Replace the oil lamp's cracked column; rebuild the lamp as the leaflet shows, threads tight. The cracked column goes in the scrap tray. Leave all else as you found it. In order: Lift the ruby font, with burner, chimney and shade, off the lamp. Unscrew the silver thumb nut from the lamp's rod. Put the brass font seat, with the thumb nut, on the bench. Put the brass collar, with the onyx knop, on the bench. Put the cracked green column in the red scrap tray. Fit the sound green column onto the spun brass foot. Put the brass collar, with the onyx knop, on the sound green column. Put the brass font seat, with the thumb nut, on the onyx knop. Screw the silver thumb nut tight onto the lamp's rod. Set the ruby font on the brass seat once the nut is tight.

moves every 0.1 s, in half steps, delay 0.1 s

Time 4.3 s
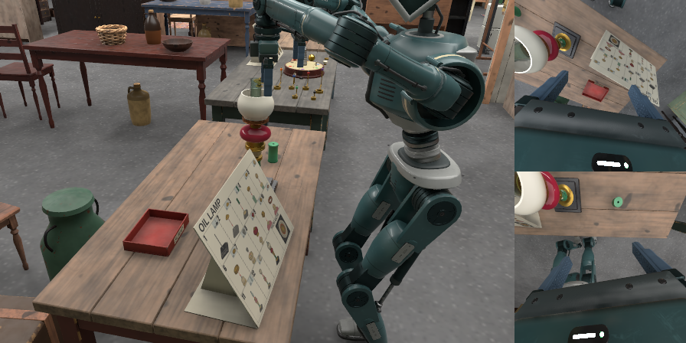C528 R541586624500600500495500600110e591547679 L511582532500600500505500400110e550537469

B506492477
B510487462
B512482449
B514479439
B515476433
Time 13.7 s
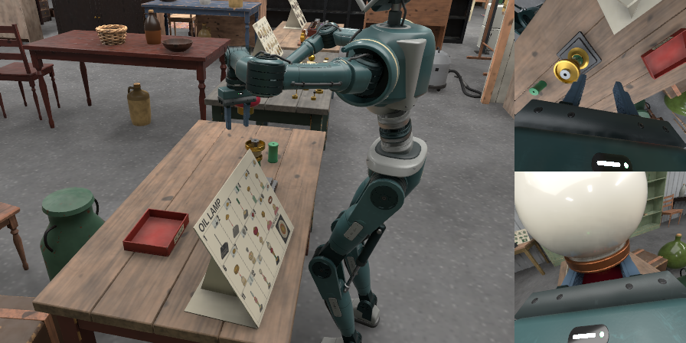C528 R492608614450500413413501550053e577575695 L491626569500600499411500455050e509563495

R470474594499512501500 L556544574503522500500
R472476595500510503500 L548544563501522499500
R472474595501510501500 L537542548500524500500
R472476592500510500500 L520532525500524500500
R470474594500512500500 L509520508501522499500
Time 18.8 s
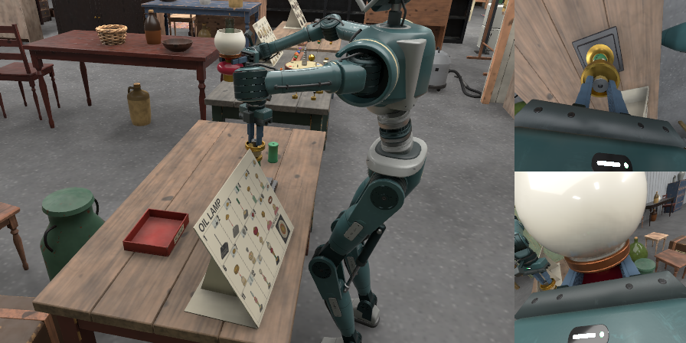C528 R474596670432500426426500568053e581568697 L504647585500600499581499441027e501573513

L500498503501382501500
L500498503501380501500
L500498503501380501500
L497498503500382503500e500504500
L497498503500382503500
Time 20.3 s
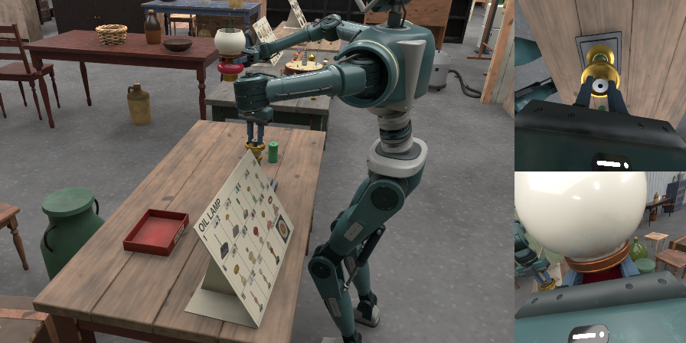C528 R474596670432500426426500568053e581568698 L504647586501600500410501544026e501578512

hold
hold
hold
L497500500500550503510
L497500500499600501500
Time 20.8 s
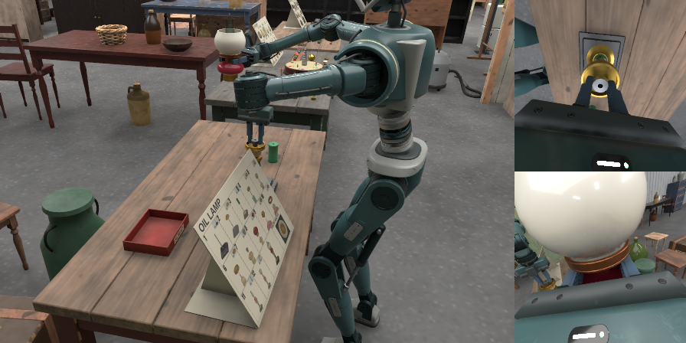C528 R474596670432500426426500568053e581568698 L504647586501600500408501538026e501578512

L499500499500618500500
L501500499500618500500
L501498499500620500500e499488501
L503498500500620500500
L500500500500620500500
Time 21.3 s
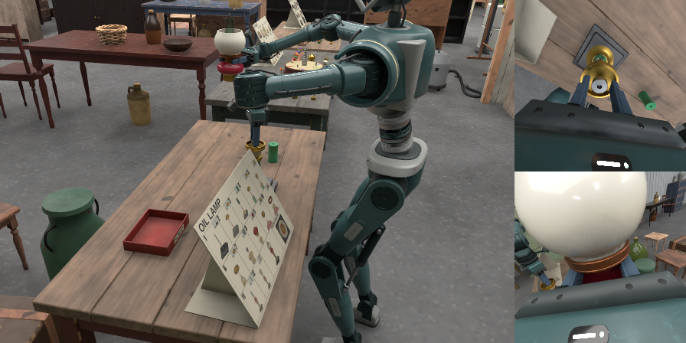C528 R474596670432500426426500568053e581568698 L504647586500600500492500600036e501576512

L501500499500620500500
L501500499500618500500e499488501
L501498499500618500500
L500498500500620500500
L500500500500620500500
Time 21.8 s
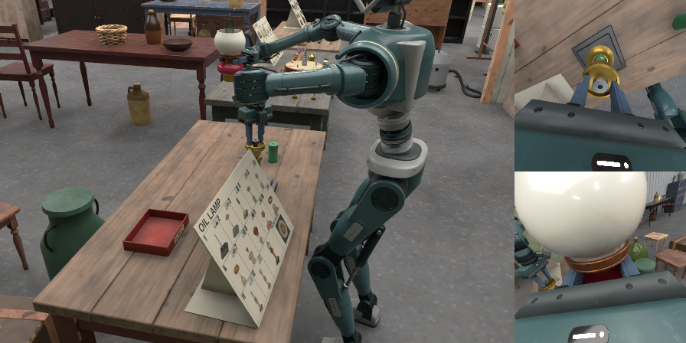C528 R474596670432500426426500568053e581569698 L504647586500600500586500551036e501574513

L501500499500618500500e500494503
L501500499500618500500
L500500500500620500500
L501502499500620500500e499492504
L500498500500620500500
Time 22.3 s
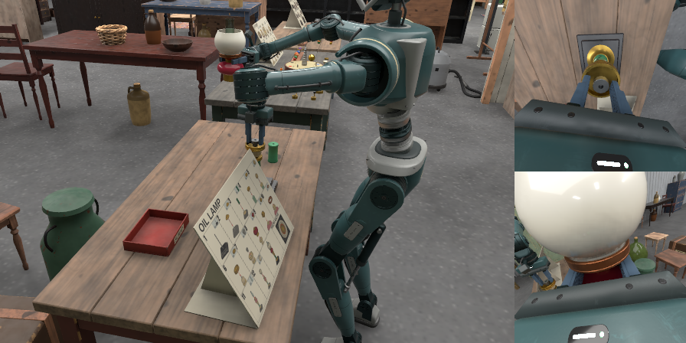C528 R474596670432500426426500568053e581568697 L504647586500600500583500445036e501573513

L501498501500618500500
L500498500499618501500
L501500499499618501500
Re500498500 L501500499500620500500e500490503
L500498500499620499500
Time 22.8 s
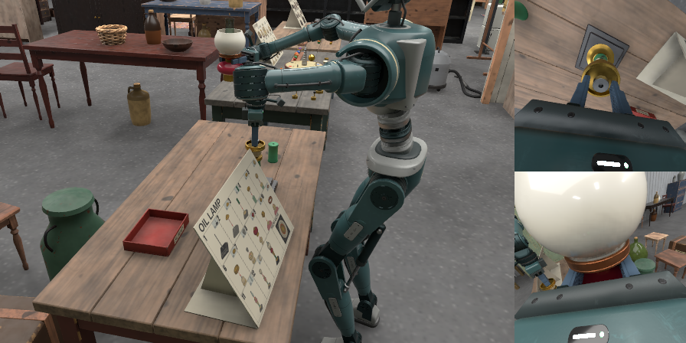C528 R474596670432500426426500568053e581568697 L504647586500600500487500401036e501572513

L500498500500618500500
L501500499500618500500
L501500499500618500500
Re500500500 L500500500499610501500e499492504
L500500500499570501500
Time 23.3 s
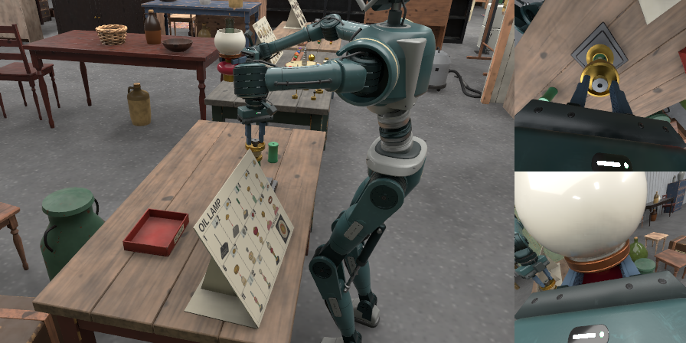C528 R474596670432500426426500568053e581568697 L504647586500600500406500467036e501571513

L501498501500526500500
hold
L501500499
L501500499500490500483
L501500499500450500500
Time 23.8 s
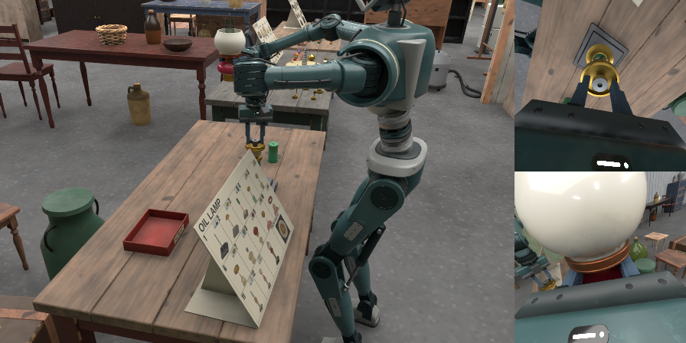C528 R474596670432500426426500568053e581568697 L504647586500600500401500487036e500570514

L503498500500406500500
L501498499500386500500
L503498500500380500500e500500497
L503498500500380500492
L503498500501382501500
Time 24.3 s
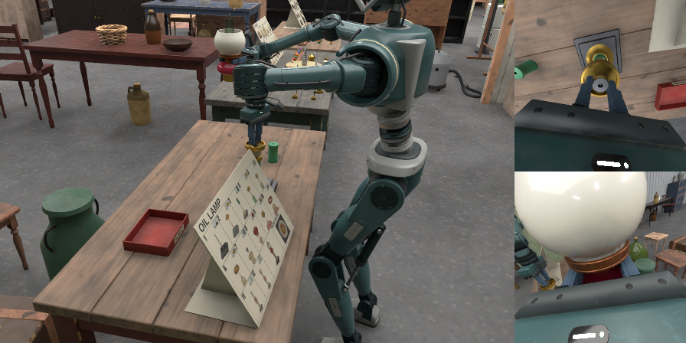C528 R474596670432500426426500568053e581568697 L504647586500600500450500413027e501571514

L503498500501380501500
L504498501500380500500e499502499
L504498501501382499500
L503498503503382500500
L503498503501380501500e499500501
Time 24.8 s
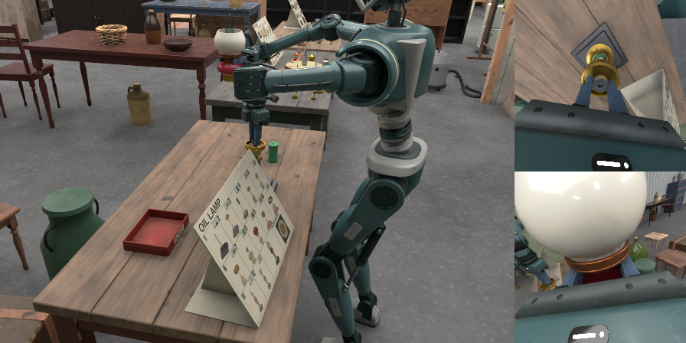C528 R474596670432500426426500568053e581568697 L504647585500600499556499417027e501572513

L503498503501380501500
L503498503501382501500
L501498504501382501500
L501498504503382503500
L501498504503382503500e500500500
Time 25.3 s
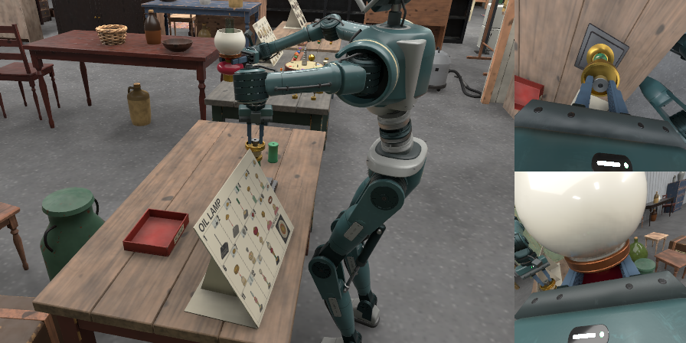C528 R474596670432500426426500568053e581568697 L504647585501600499599499513027e501574513

L500498503501380501500
L500498503501380501500
L500498503501380501500
L500498503500380503500
L499498501500380503500e500502500
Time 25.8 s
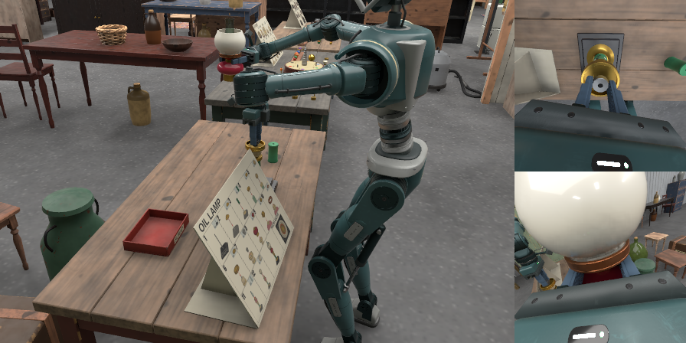C528 R474596670432500426426500568053e581568698 L505647585501600500531500595027e501575512

L499498501501382501500
L499498501501380501500
L499498501500380503500
L499498501501380501500e500500500
L500498500501390501500
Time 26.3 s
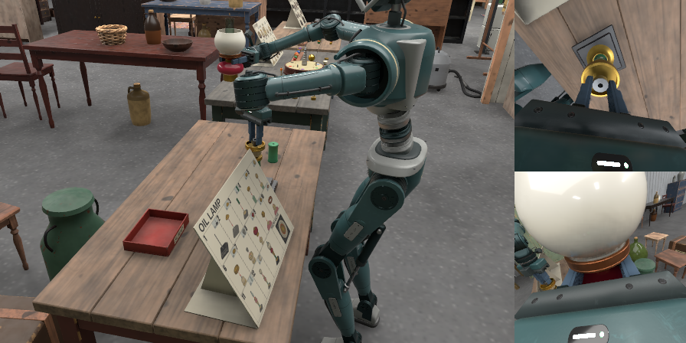C528 R474596670432500426426500568053e581568697 L505647586500600500428500569027e501578512

L500498500501430501500
hold
hold
hold
L500498500500550500510
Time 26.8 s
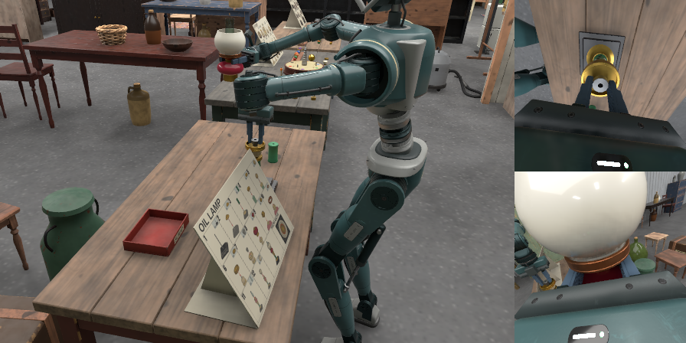C528 R474596670432500426426500568053e581568697 L504647586500600500406500534027e501578512

L500498500500600500509
L500498500501618501500
L501500499500620500500e499488501
L501500499499620501500
L500500500500618500500
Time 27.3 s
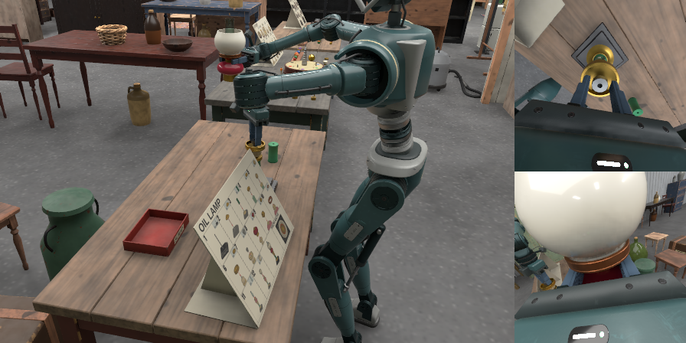C528 R474596670432500426426500568053e581568697 L504646586500600500470500595036e501576512

L501500499500618500500
L501500499500620500500e500492500
L501498499500620500500
L500500500500618500500
L500502500500618500500
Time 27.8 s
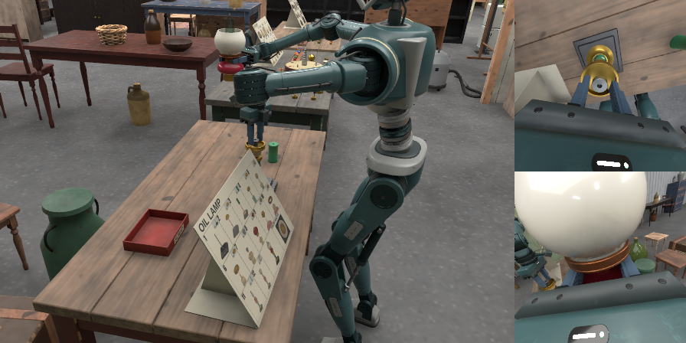C528 R474596670432500426426500568053e581568697 L504646586500600500573500569036e501575513

L500498500500620500500e499490501
L501498499500620500500
L501498499500620500500
L500498500500618500500
L500500500500618500500e497488506
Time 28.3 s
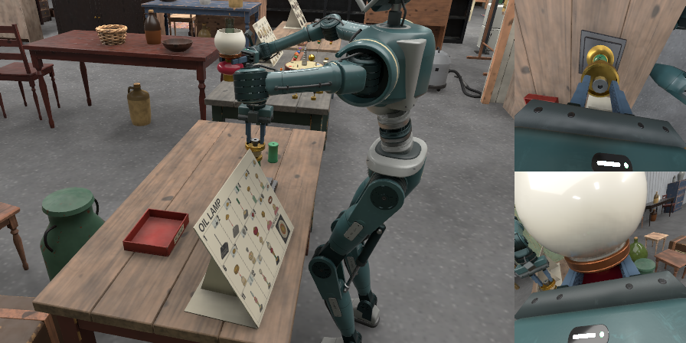C528 R474596670432500426426500568053e581568697 L504646586500600500593500464036e501573513

L501500499500620500500
L503500500500620500500
L501500499499620501500
L500500500499620501500
L500498500500618500500e500492503
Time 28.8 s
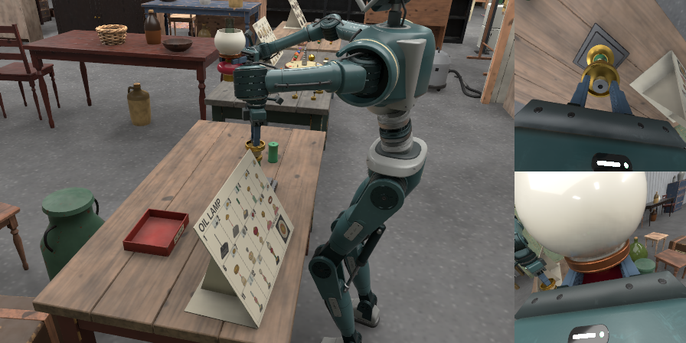C528 R474596670432500426426500568053e581568697 L504647586500600500509500400036e501572513

L500498500499618499500
L500498500500618500500
L501500499500620500500
L501500499500620500500e500490503
L500500500499612501500
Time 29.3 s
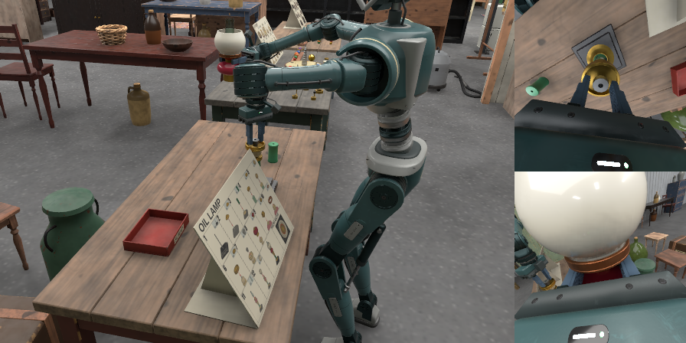C528 R474596670432500426426500568053e581568697 L504647586500600500414500448036e501571513

L500500500499570501500
hold
hold
hold
L500498500500450500484
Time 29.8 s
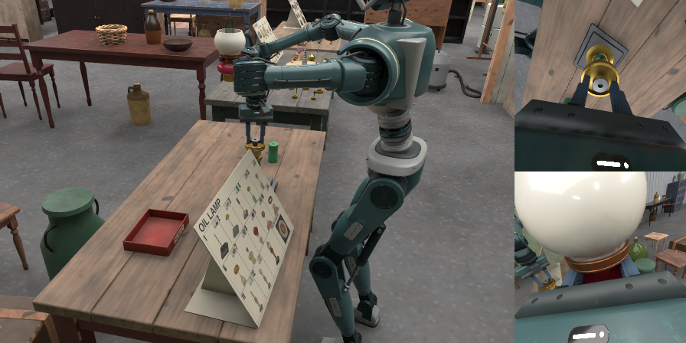C528 R474596670432500426426500568053e581568697 L504647586500600500401500488036e500569514

L500498500500400500500
L500498500500382500500
Re500500500 L500498500501382501500e501502499
L500498500501382501500
L501498501501380501492
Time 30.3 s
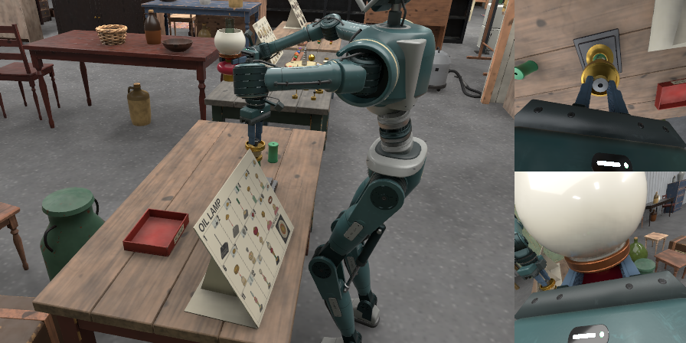C528 R474596670432500426426500568053e581568697 L504646586500600500449499414027e500571514

L501498501503380500500e500504500
L501498501503382500500
L501498501501380501500
L500498503501380501500e499502499
L501498504503380500500
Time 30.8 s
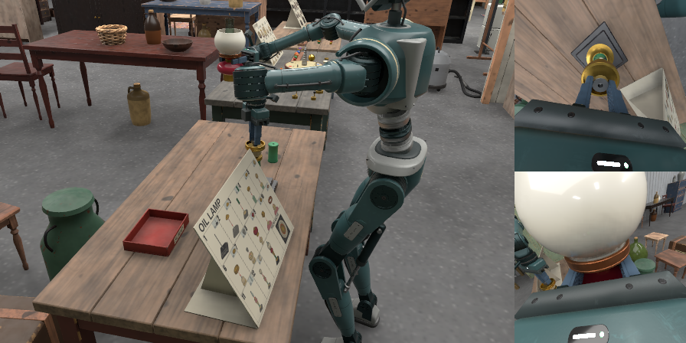C528 R474596670432500426426500568053e580568697 L504646585500600499555499417026e501572513

L501498504501382501500
L501498504503380503500
L499498504503380503500e500500500
L499498504501382501500
L499498504501380501500
